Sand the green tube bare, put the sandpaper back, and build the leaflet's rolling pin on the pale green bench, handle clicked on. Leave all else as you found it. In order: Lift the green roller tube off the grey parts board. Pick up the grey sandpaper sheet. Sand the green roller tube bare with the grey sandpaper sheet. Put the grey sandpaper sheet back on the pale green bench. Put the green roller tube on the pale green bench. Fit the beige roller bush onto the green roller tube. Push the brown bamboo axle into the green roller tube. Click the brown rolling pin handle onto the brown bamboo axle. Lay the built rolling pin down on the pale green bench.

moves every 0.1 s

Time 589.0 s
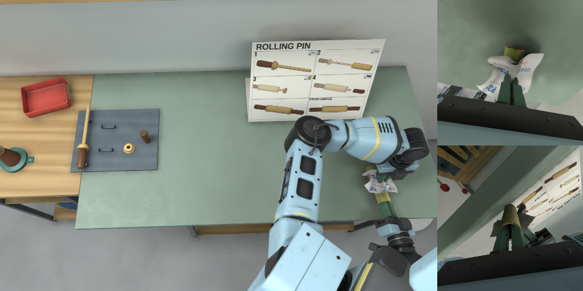C568 R636762313492520598411454502007e638751183 L633758325502598482600499508003e557690334

R501500501500501503500 L502495451
R501500501500501504500 L501496456e506499499
R501499501500501504500 L500502490
R501499501500501503500 L498508525
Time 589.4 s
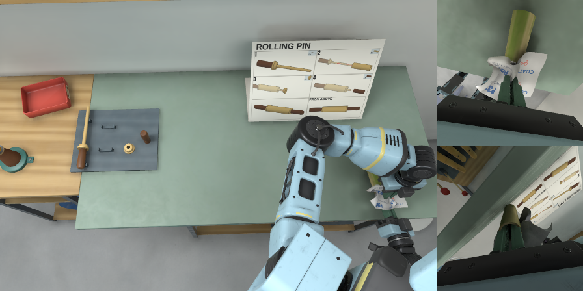C568 R637762313492519598414449503007e638751183 L634757315502598482600499507003e559689334

R501499502499501503500 L497511544
R501499501499501503500 L496512547
R501499500500501503500 L496513547
R501500500500501504500 L497512541
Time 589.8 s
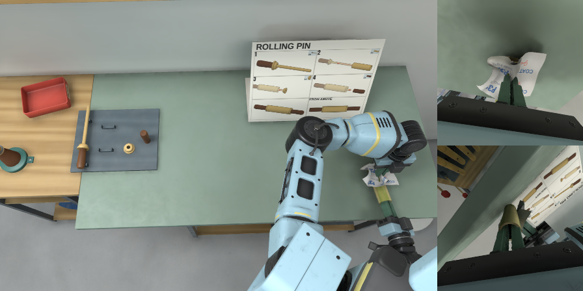C568 R637762314492520598417445505007e637751183 L633760335502598481600500507003e558690334

R501500500500501504500 L499505508
R501500499500501503500 L501499473e498498501
R501500499501501503500 L502495455
R501500500500501503500 L503495450
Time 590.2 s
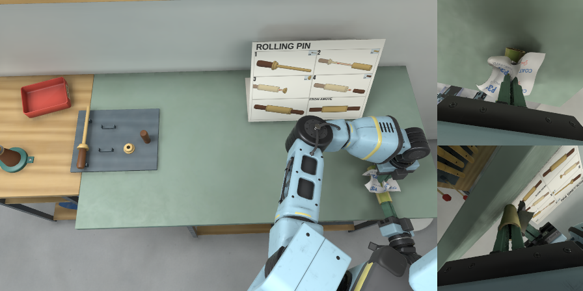C568 R637762313492519598420440505007e637751183 L634758325502598482600499508003e558689334

R501499502500501503500 L503494450
R501499502500501504500 L502495457
R501499501500501504500 L500502489
R501499501500501503500 L498508525
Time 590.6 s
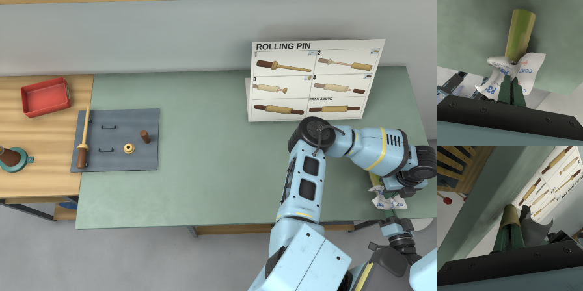C568 R637762313492519598423437506007e637751183 L635756313502598482600499507003e559690333

R500499502499501503500 L496512545
R500499501499501504500 L496512548
R501499500500501504500 L496513547e502500499
R501499500500501503500 L497512540
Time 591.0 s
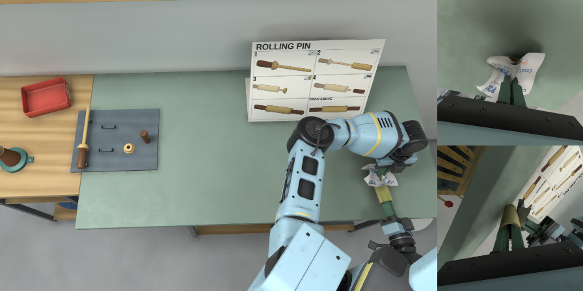C568 R638762314492520598427432508007e635751183 L634760335502598481600500507003e559690333

R501499500500501503500 L499505508
R501500500501501504500 L501499474
R501500500501501504500 L503495454
R501499500501501503500 L503495453
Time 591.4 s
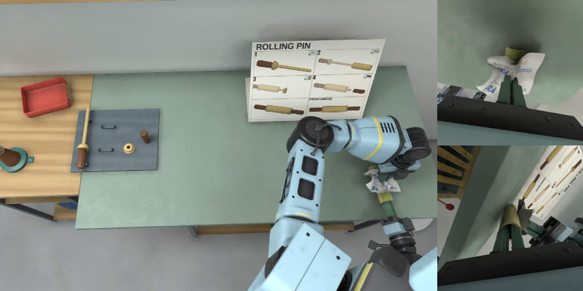C568 R638762313493520598431429509007e635751183 L635758325502598482600500507003e559690333

L501498470
R500499501500500501500 L499502489
L499503497
hold
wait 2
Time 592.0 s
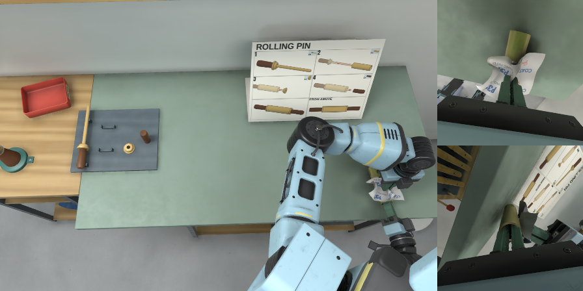C568 R638762313493519598431428509007e634751183 L635758320502598482600500507003e559690333

R500499501500500501500 L500500479
R501499501500501503500 L501497466e505499499
R501499501500501504500 L501502489e503499500
R500499502500500503500e503500502 L499508524e499501500
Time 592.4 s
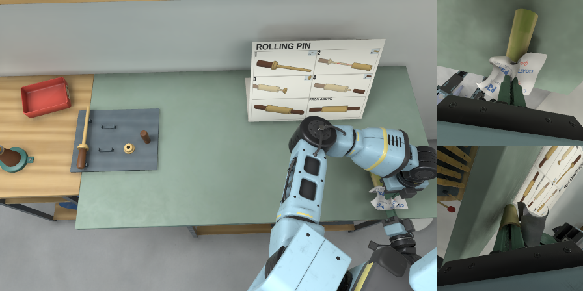C568 R638762313493519598434425510007e634751183 L636756313502598481600500507003e560689333

R500499503499500503500e504500502 L497512544e497502500
R500498501499501503500e502500500 L497513548
R500499500500501503500e501500499 L497513548
R500499499500500503500 L497512541
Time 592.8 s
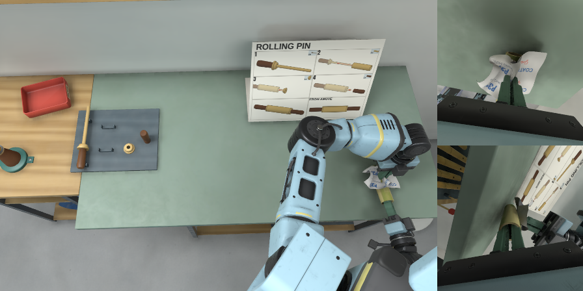C568 R639762314493520598438423511007e635751184 L634760333501598481600500507003e560690333

R500499500500500504500 L499506508
R500500500501500504500 L502499473
R500500499501500504500 L503495454
R500499500500501503500 L503495450
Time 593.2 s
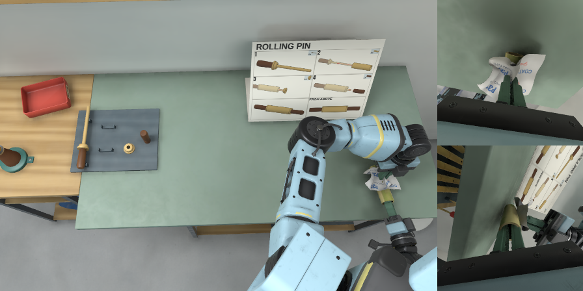C568 R639762314493519598442420512007e635751183 L635759330502598481600500508003e560690333

R501499501500501503500 L503495451
R501499502500500503500 L502496457e506499499
R501499502500500503500 L501502489
R501499502500501504500 L499508523
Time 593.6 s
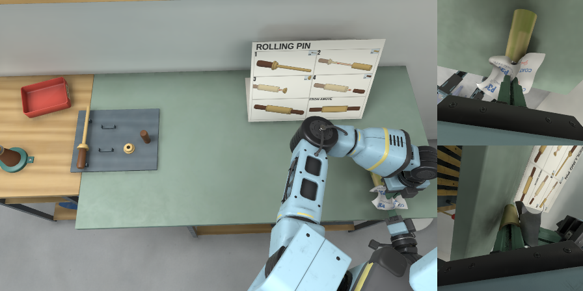C568 R639762313492519598446417512007e635751183 L637756313502598482600500507004e561689333

R500499502500501504500 L497512544
R500499500500501503500e502500500 L496513548
R501499500500501503500e505500499 L496513547
R501499500500500503500 L496512541
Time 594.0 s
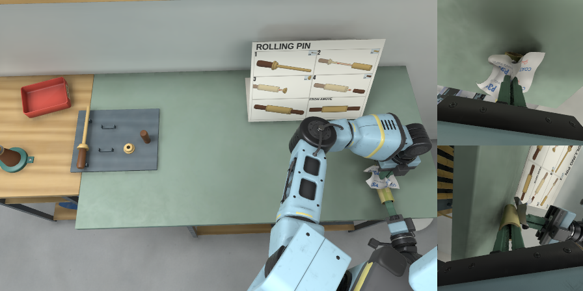C568 R639762314493519598451414514007e635751184 L635760333502598481600500507003e561690333

R501499500500500503500 L498505508
R501499499500501504500 L501499473
R501499499501501504500 L502495455
R501500500501501503500 L502495451e501499500
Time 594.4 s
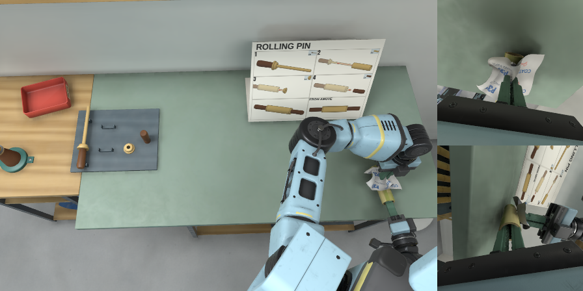C568 R639762313492520598456412514007e635751183 L636759327502598481600499508003e560690333

R501499502500501503500 L503495451e505498499
R501499502500501504500 L503495457
R501499502500501504500 L500502488
R501499502500501503500 L498509523
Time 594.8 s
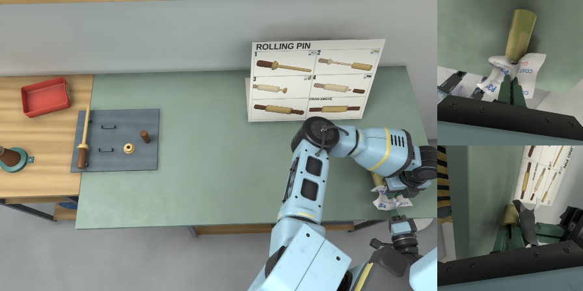C568 R640762313492519598460410515007e635751183 L637756313502598482600499508003e562689333

R501499502500501503500 L496512544
R501499500500501503500 L496513548
R501499500500501503500 L496513548
R501499500500501503500e503500500 L497512540
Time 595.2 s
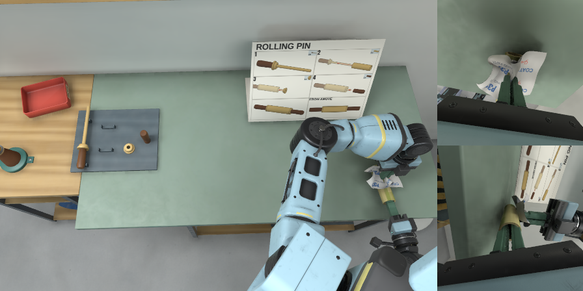C568 R640762314493520598465408516007e634751184 L636760333502598481600500507003e561690333

R501499500500501504500e506500499 L499506509
R501500500500501504500 L501499474
R501500500501501503500 L502495454e497498502
R501500500501501503500 L502495450e501498501
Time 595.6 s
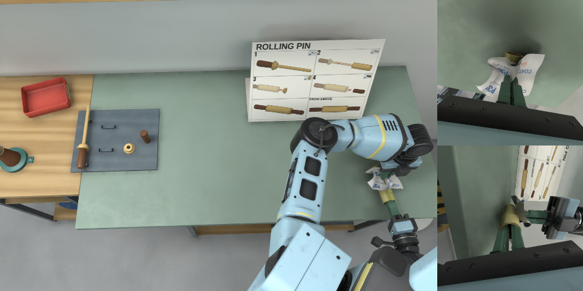C568 R640762314493520598470406517007e635751184 L637759327502598482600500508003e561690333

R501499501500501503500 L503495450
R501499501500501503500 L503496456
R501499501500501503500 L500502490
R501499501500500504500 L497508524
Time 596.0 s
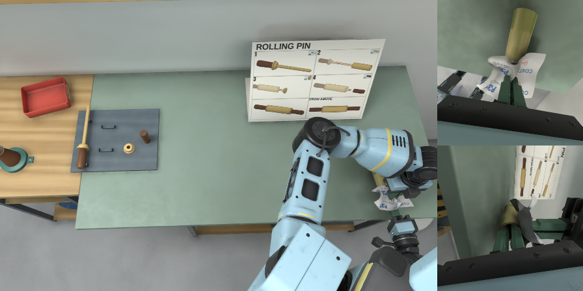C568 R641762313493519598474405517007e635751183 L638756313502598482600499507003e562689333

R500499502500500504500 L496512544
R500499501500501503500 L496513547
R500499500500501503500 L496513547
R501499500500501503500 L497512541
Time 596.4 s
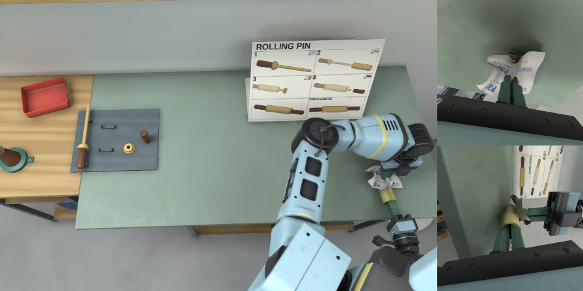C568 R641762314493519598479404518007e634751184 L637759330502598481600500507003e562690332

R501499500500501503500 L499506509
R501499500501501504500e505500498 L501499474e498498501
R501500500501501504500 L503495454e498497501
L503495453e500499500
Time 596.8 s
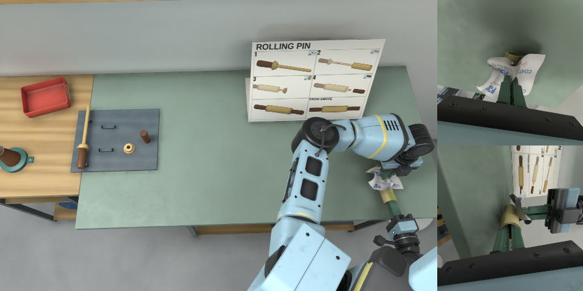C568 R641762314493520598485403518007e634751184 L637759327502598482600500508003e562689332

R500499501500500502500 L501498470
R500499501
hold
L499504497
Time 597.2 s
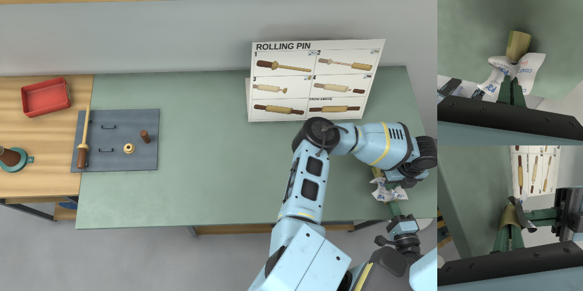C568 R641762314492520598487403519007e634751184 L638757320502598482600500508003e562689333

hold
hold
hold
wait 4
R499499501501500498500 L501500478
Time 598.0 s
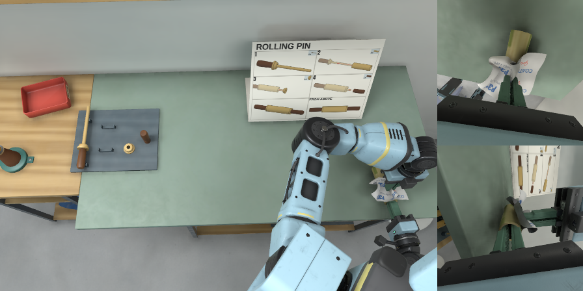C568 R641762314492519598487403518007e635751184 L638757320502598482600500508003e562689333

R499499501501500497500 L501498464
R499499501500499496500 L500502488
R499498501500499496500 L498508525
R499499502500499496500 L496512545
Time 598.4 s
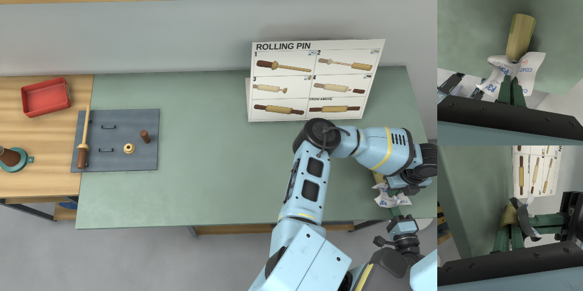C568 R641762314493519598482403518007e635751184 L638757317502598482600500507003e562690332

R499499501500499496500 L495513549
R499499500501499497500 L495513549
R499499499501499497500 L496512541e504500499
R499499499501499496500 L498505507
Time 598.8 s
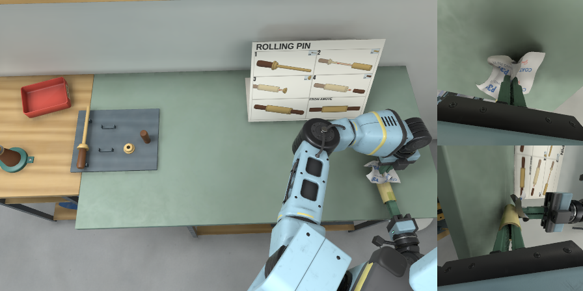C568 R641762314493520598477404517007e635751184 L637761337501598481600500507003e563690332

R499499499501499496500 L500499473
R499499500501499497500 L501495453
R499500501501499497500 L502495450
R499500501501499496500 L502495450
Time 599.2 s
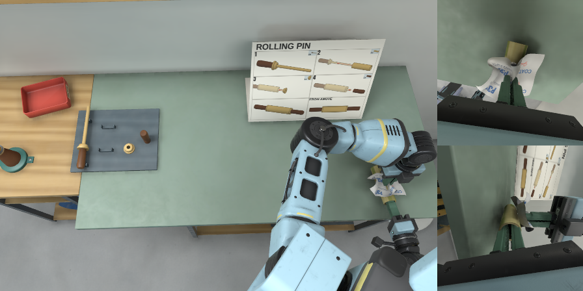C568 R640762313493520598472406517007e636751183 L637758322502598482600499508003e561689333

R500499501501499496500 L501496456
R500499501500499496500 L499502488
R500499502500499497500 L497509524e497499501
R499499503500499497500 L495512545
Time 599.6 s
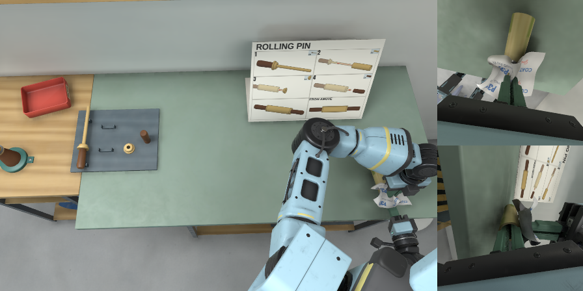C568 R640762314492519598466407515007e637751183 L638757317502598481600499507003e562689333

R500499500500500496500 L494513549
R500499499500500496500 L495513548
R500499499501499497500 L495512541
R500499499501499496500 L497506508
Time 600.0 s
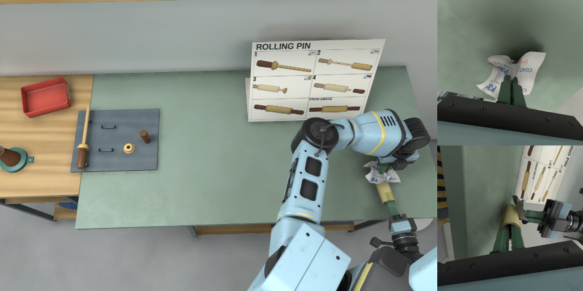C568 R640762314492520598461409515007e638751184 L636761337502598481600500507003e562690332

R499499499501499496500 L500499473
R499499500501500497500 L501495453
R499500501501500497500 L501495449e500498501
R500499501501500497500 L501495450
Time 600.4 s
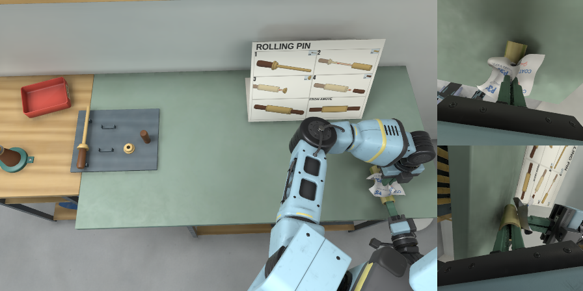C568 R639762313493520598456411515007e638751183 L637758322502598482600499508003e561689333

R500499501501499496500 L501496456
R500499501501499496500 L499502489
R500499502500499496500 L497508523
R499499502500499497500 L495512545
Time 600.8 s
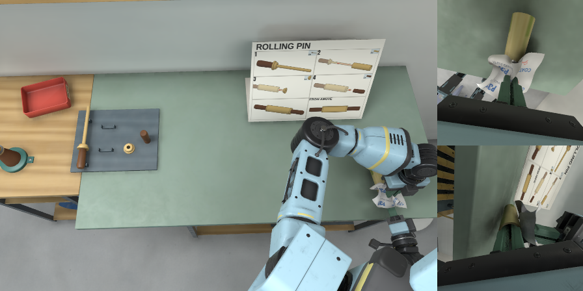C568 R639762314492519598451414513007e639751183 L637757317502598482600499507003e561689333

R499499500500500497500 L494513549
R499499500500500497500 L494513548
R500499500501499496500 L495512541
R500500500501499496500 L498506508
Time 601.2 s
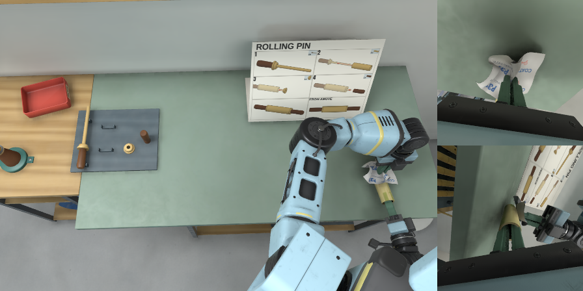C568 R639762314493520598446417513007e639751183 L635761336502598481600500507003e561690333

R500500499501499497500 L501499473e497497501
R499500499501499497500 L502495454
R499500500501499496500 L502495449
R499499501501500496500 L501495450
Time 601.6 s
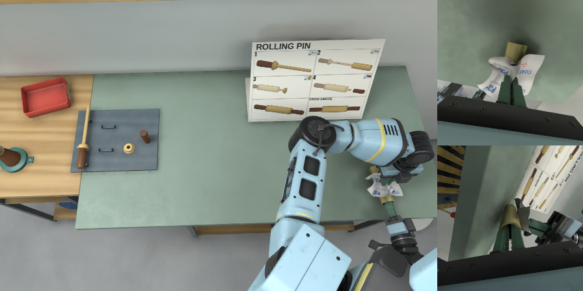C568 R639762313492519598442419511007e640751183 L636758322502598482600500508003e560689333

R499499502500499496500 L501496456
R499499502500499497500 L499502489
R499499502500499497500 L498508523
R498499502500499496500 L497512545
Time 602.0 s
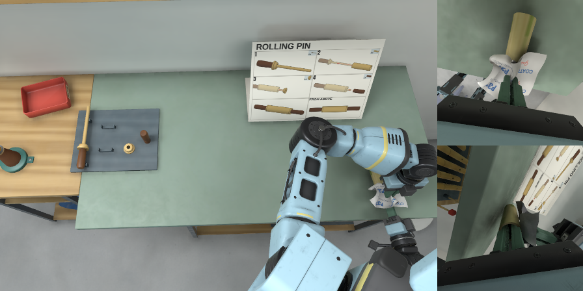C568 R639762314492519598438422510007e641751183 L636757317502598481600500507004e560690333

R499499500500499496500 L495513549
R499499500500499496500 L495513549e501500500
R499499500500499497500 L496512542
R499499500501499497500 L499506509
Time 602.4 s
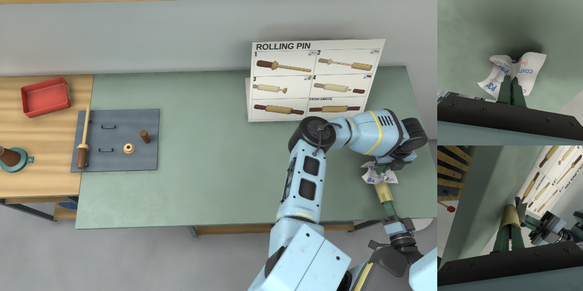C568 R638762314493520598433426510007e640751183 L634761337501598481600500507003e560689333

R499500500501499497500 L501499473
R499500500501499496500 L502495453
R499500500501499496500 L501495452
L500498469
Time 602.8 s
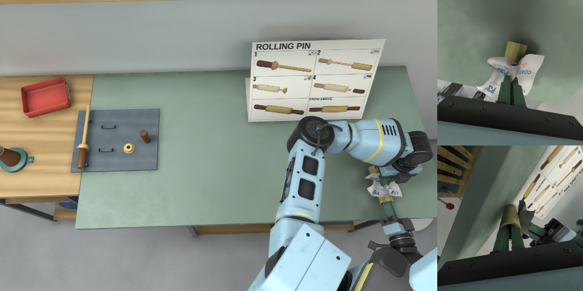C568 R638762313493519598429430509007e641751183 L635758322502598482600500507003e559690333

R500499501
hold
hold
hold
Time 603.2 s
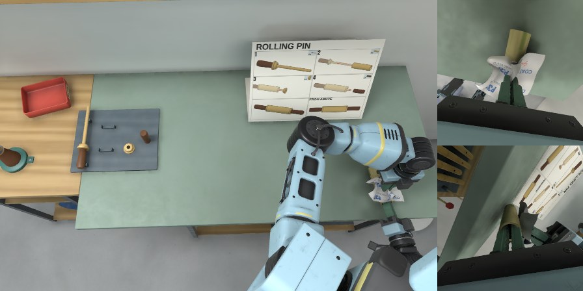C568 R638762313493519598429430508007e641751183 L635758320502598482600500508003e559690333

R500499501500499499500 L500500478
R500499501500499497500 L501498465e505499499
R500499501500499496500 L499503489
R499499502500499496500 L497509523
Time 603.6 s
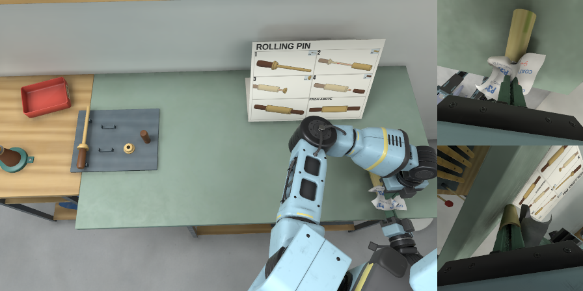C568 R638762313492519598426434507007e642751182 L635757314502598481600500507003e560689333

R499499503500499496500 L495513545
R499499501500500497500 L494513549
R500499500500500497500 L494514548
R500499499500499496500 L495512542
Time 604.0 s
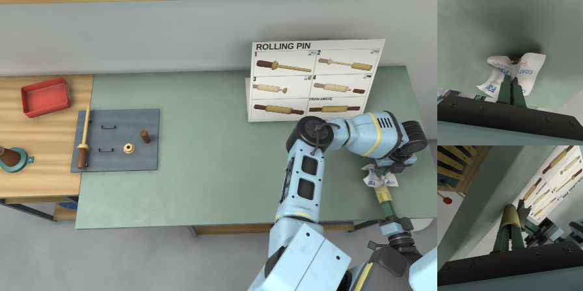C568 R637762314493520598422437507007e641751183 L633760335502598481600500507003e559690333

R500499499501499496500 L498506509
R500500499501499496500 L500500473e497498501
R499500500501499496500 L501496453
R499500501501499496500 L502495449
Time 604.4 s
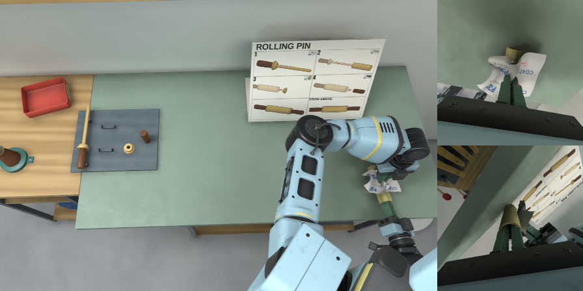C568 R637762313492520598418442505007e643751183 L634758324502598482600499508003e558689334

R499500501501500497500 L502495449
R499499501500499497500 L501496455
R499499501500499496500 L499502489
R499499501500499496500 L497509525
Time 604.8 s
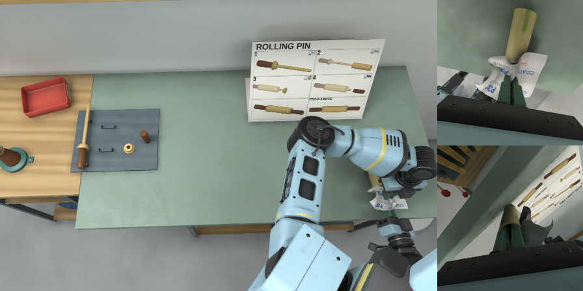C568 R637762313493519598415447504007e643751183 L634757314502598482600499507003e559689333

R499499502500499496500 L495513545
R500499501500499496500 L494513549
R500499500500499496500 L495513548e501500500
R500499499500499496500 L495512542
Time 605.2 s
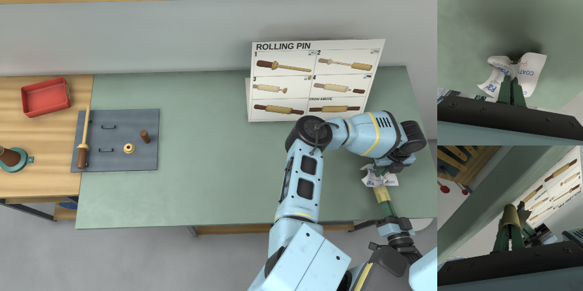C568 R636762314492520598412452503007e644751183 L632760335502598481600500507003e558689334

R500500499501500497500 L498506508
R499500499501500497500 L500500473
R499500500501499496500 L501496453
R499500500501499496500 L501495449
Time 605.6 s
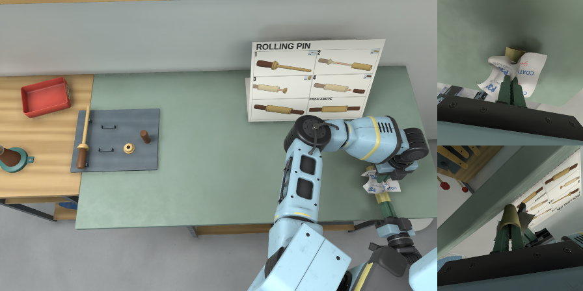C568 R636762313492519598410457502007e644751183 L633758324502598482600499508003e557689334

R500500501501499496500 L502495449e504500499
R500499501500499496500 L501497456e506499499
R499499501500499496500 L499502488
R499499502500500496500 L496509525
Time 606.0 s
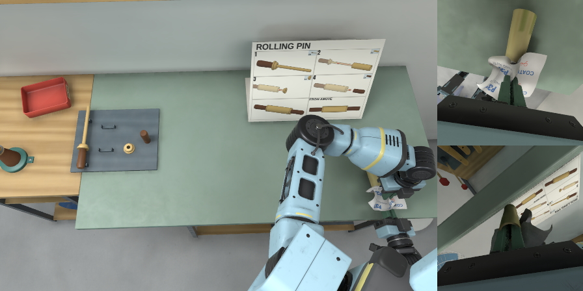C568 R636762313492519598408461500007e644751183 L634756313502598482600499507003e558689334

R499499502500500496500 L495513545
R500499501500499496500 L494514548
R501499500500499496500 L494514549
R500500500500499496500 L495513542
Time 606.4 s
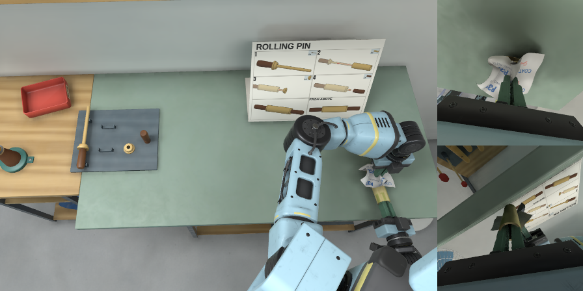C568 R636762314492520598405467499007e645751183 L632760334502598481600500507003e557689334

R500500500501500496500 L497507509
R500500499501500496500 L500500473
R500500499501500496500 L501496453e498498501
R500500500500499496500 L501495448e501498500
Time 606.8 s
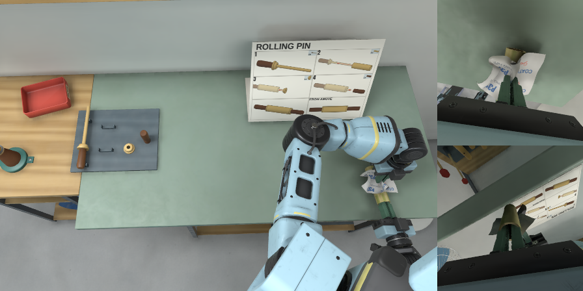C568 R635762313492519598404473498007e645751183 L632758324502598482600499508003e556689334

R499500501500499497500 L501495449e504500499
R499500502500500497500 L501497456e506502498
R499500502500500496500 L498503489
R500499502500499496500 L496509524
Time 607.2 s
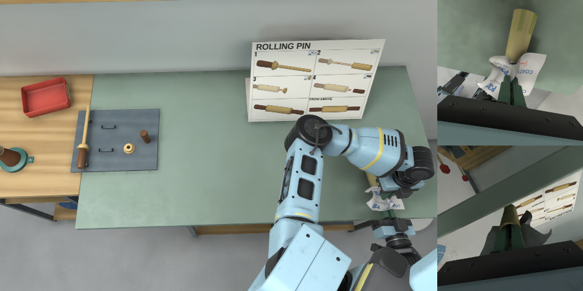C568 R635762313493519598402479497007e645751183 L632757314502598482600499507004e557689334

R499499502500499496500 L495513545
R499499501500500496500 L495514549
R499499500500500497500 L495514548
R499500499500499497500 L496512542
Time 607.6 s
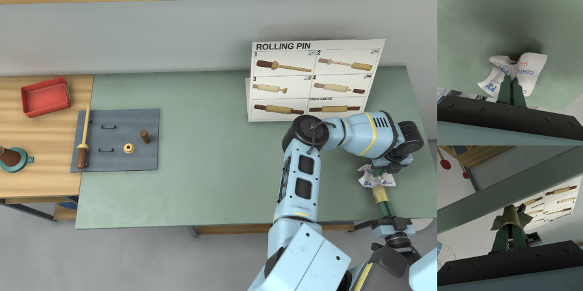C568 R635762314493519598401484496010e645751183 L630760334502598481600500507004e556689334

R499500499500499496500 L499507509
R499500499501499496500 L501500473e498498501
R499500499501498496500 L502496452
R498500501500498497500 L502496452
